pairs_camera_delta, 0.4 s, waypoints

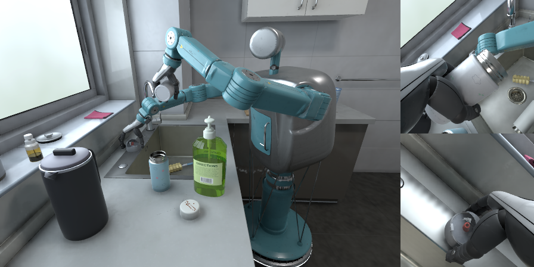R -337 61 1013, 1 95 31, -100 2 -1, 80, tips 16 -1 124, 22 95 126, 4 93 126. L -121 -142 802, 23 84 50, 96 -10 -28, 38, tips 15 -22 122, 21 -92 128, 4 -59 125. Base. Camera 695, -1 -92 -39

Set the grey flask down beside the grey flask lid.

R: position x=+0 y=-2 z=-1 rotation rx=-0.4 ry=+0.3 rz=+0.0 grip=+3 thumb thumb_x=-1 thumb_y=-2 thumb_z=+0 index index_x=-1 index_y=+0 index_z=+0 middle middle_x=+0 middle_y=+3 middle_z=+0 | L: position x=+0 y=-1 z=-1 rotation rx=+0.0 ry=-0.1 rz=+0.3 grip=-15 thumb thumb_x=+3 thumb_y=-28 thumb_z=-7 index index_x=+1 index_y=+13 index_z=+1 middle middle_x=+0 middle_y=+5 middle_z=-2 | base forward=+0 left=+0 turn_left=+0.0
